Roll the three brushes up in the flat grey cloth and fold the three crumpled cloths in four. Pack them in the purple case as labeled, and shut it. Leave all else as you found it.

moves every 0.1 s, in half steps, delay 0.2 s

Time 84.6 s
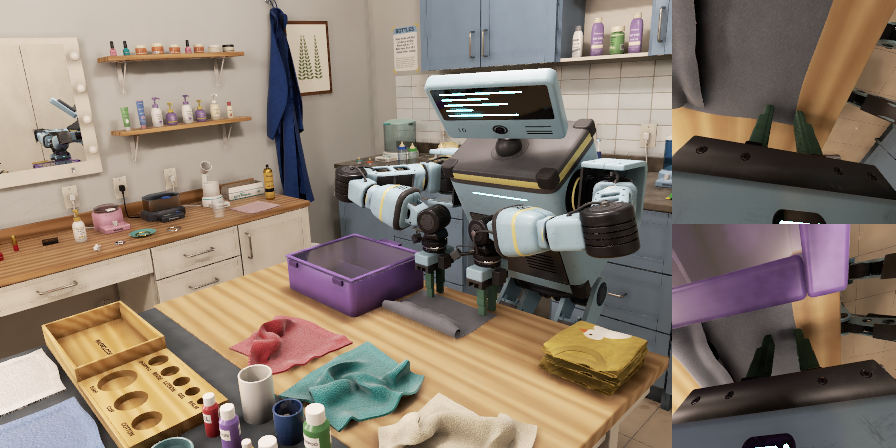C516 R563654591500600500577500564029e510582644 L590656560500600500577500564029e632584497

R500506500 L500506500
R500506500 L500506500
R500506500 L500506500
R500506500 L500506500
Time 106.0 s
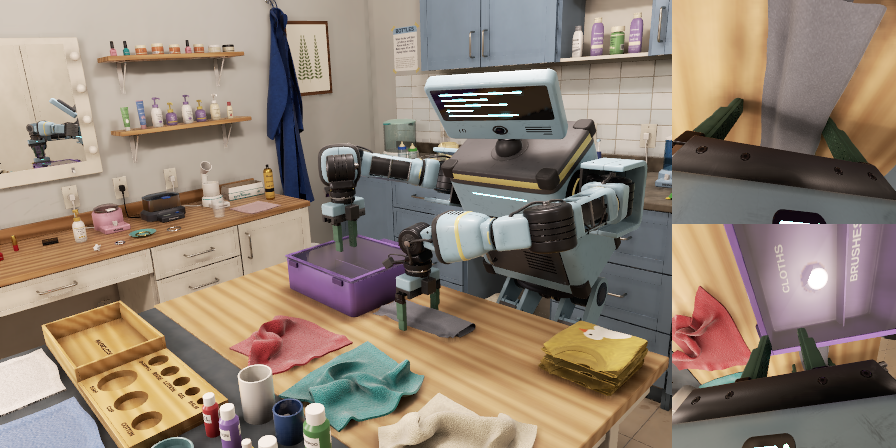C516 R503614587500600500576500564038e508568663 L546657555500600500577500564108e609586513

hold
L503500502501500498497
L505500504
L506500505500500500497
L506500505
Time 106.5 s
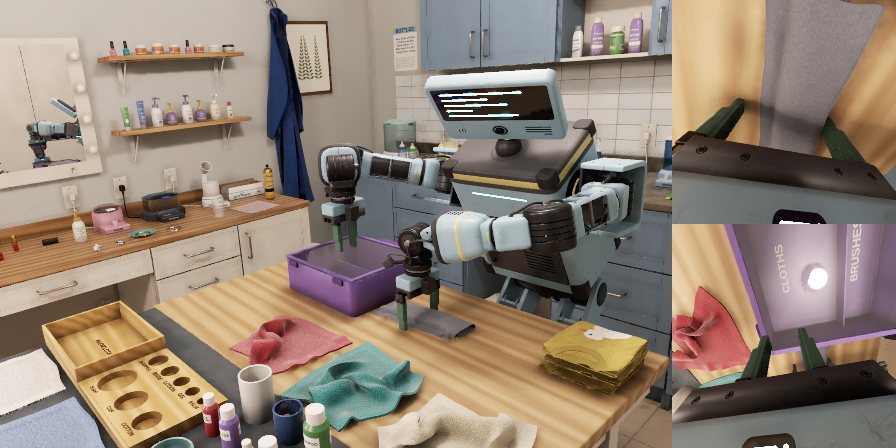C516 R503614587500600500576500564038e508568663 L546657555501600501577499564105e609586513

L506500505500500500497
L506500505
L506500505500500500497
L506500505
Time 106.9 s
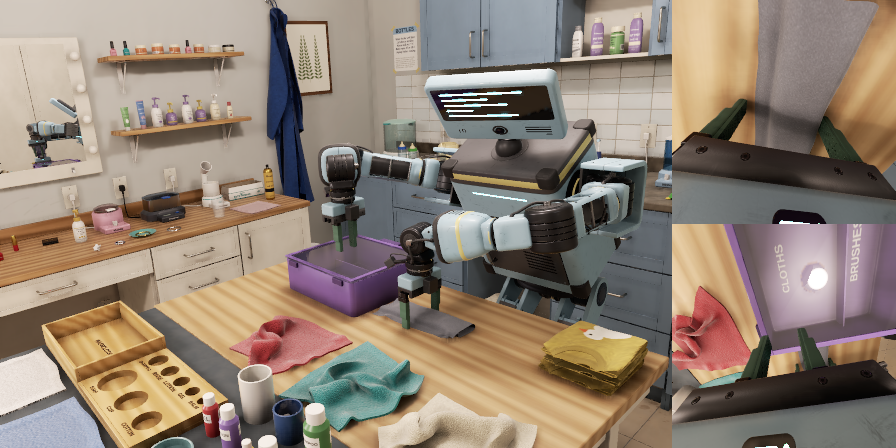C516 R503614587500600500576500564038e508568663 L547657557500600501577499564099e610586513

L506500505500500500497
L506500505
L506500505500500500497
L506500505
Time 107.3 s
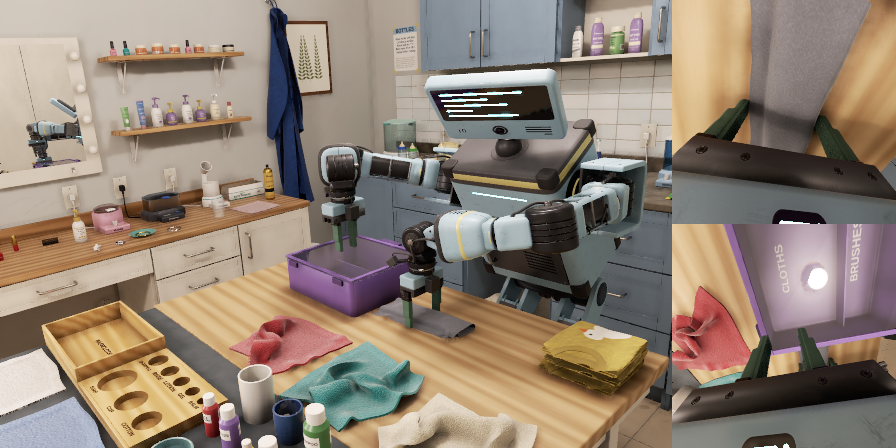C516 R503614587500600500576500564038e508568663 L549657558500600501577499564093e610586513

L506500505500500500497
L506500505e499492502
L506500505500500500497
L505500506
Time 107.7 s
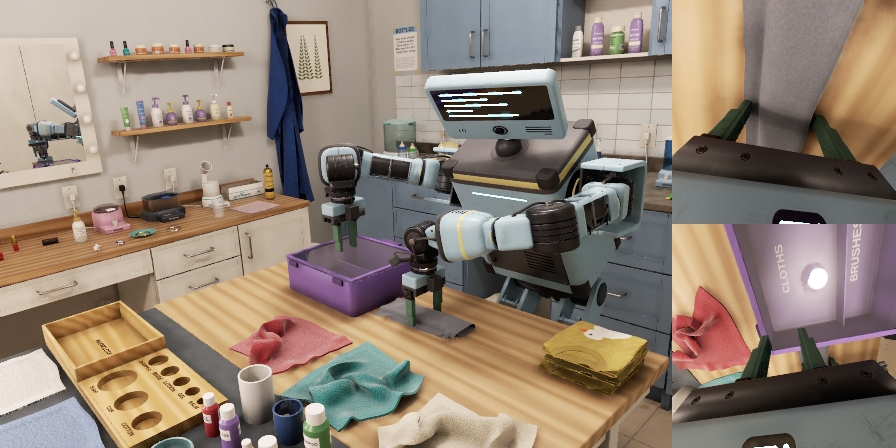C516 R503614587500600500576500564038e508568663 L550657559500600501577499564087e610586512

L505502504500500500497
L502500501
L500500500500500500497
hold
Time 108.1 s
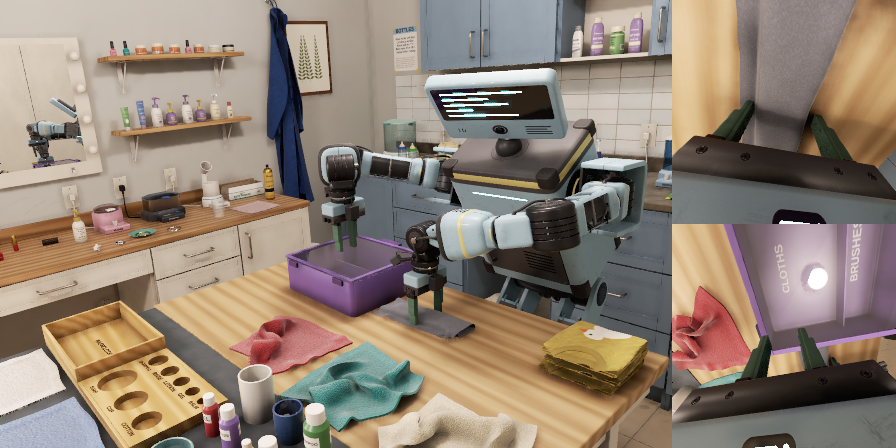C516 R503614587500600500576500564038e508568663 L551657560500600500577500564081e611585512

L500500500500500500497
hold
L500500500500500500497
hold
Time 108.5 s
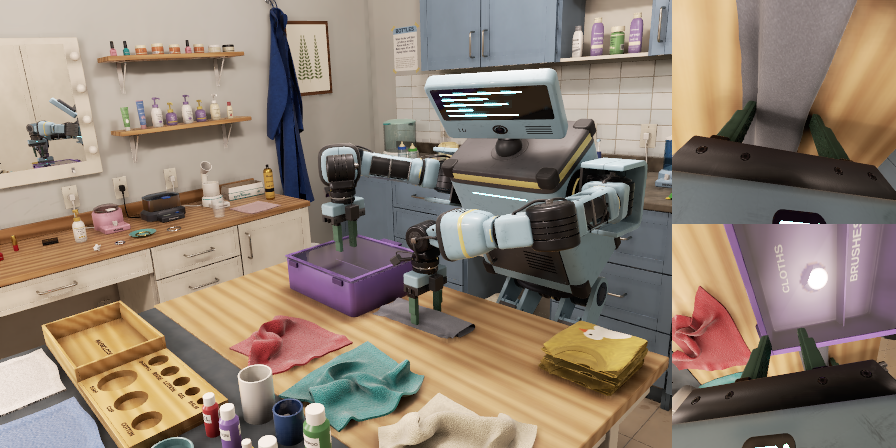C516 R503614587500600500576500564038e508568663 L551657560500600500577500564075e611585512

L500500500500500500497
hold
L500500500500500500497
hold
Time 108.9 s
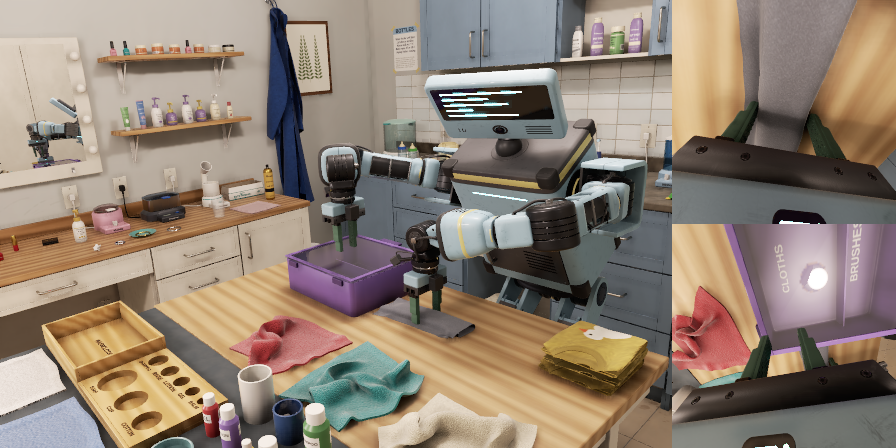C516 R503614587500600500576500564038e508568663 L551657560500600500577500564069e611585512

L500500500500500500497
hold
L500500500500500500497
hold
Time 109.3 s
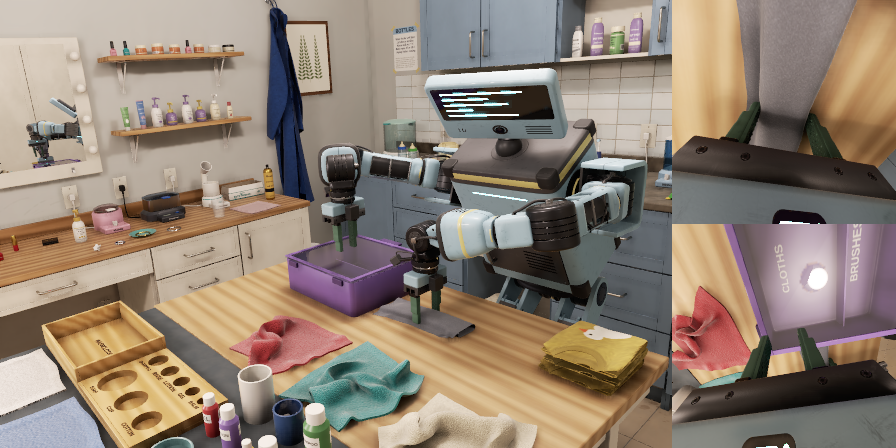C516 R503614587500600500576500564038e508568663 L551657560500600500577500564063e611585512

L500500500500500500497
hold
L500500500500500500497
hold
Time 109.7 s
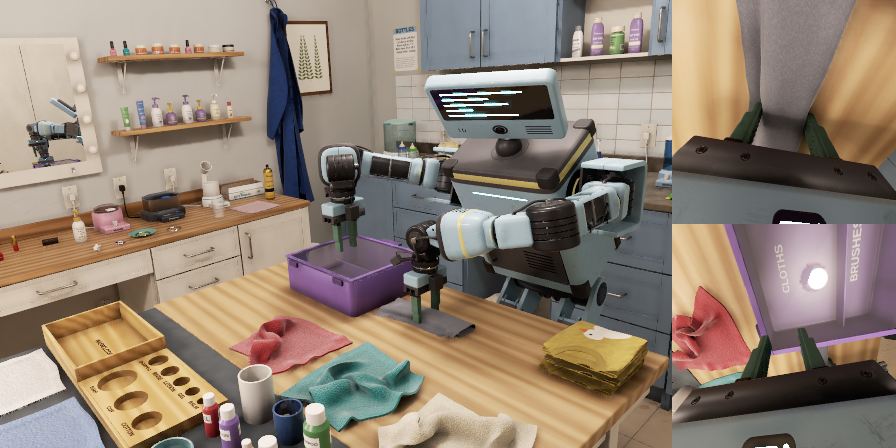C516 R503614587500600500576500564038e508568663 L551657560500600500577500564057e611585512

L500500500500500500497
hold
L500500500500500500497
hold
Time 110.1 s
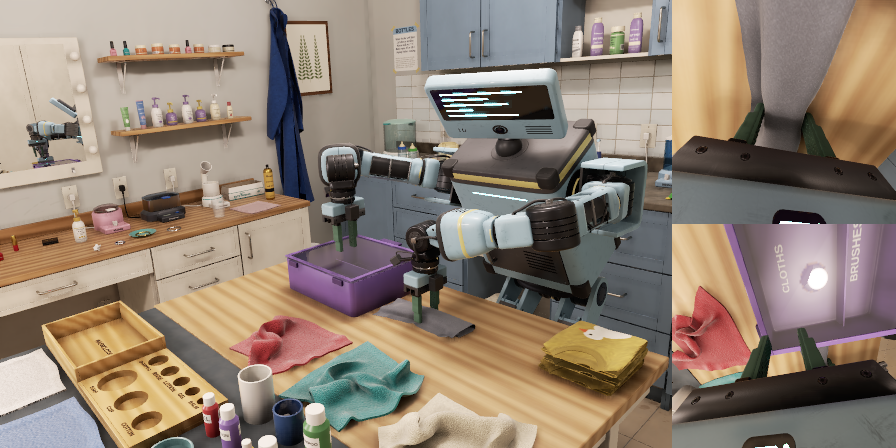C516 R503614587500600500576500564038e508568663 L551657560500600500577500564052e611585512

L500500500500500500497
hold
L500500500500500500497
hold
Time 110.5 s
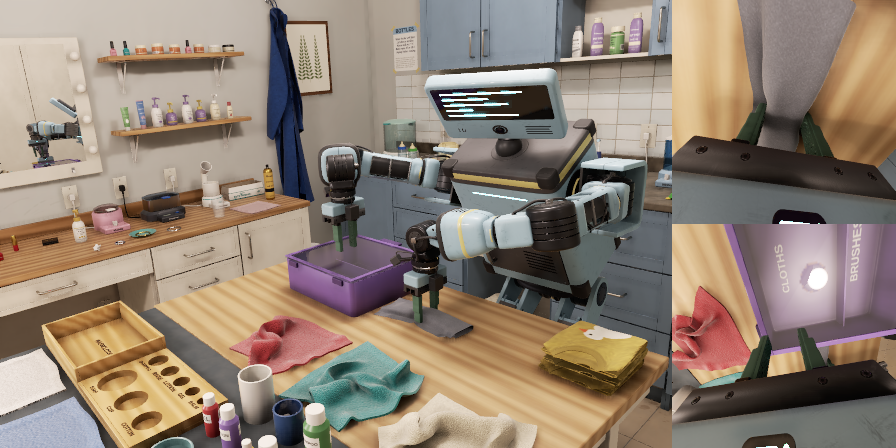C516 R503614587500600500576500564038e508568663 L551657560500600500577500564048e611585512

hold
hold
hold
hold
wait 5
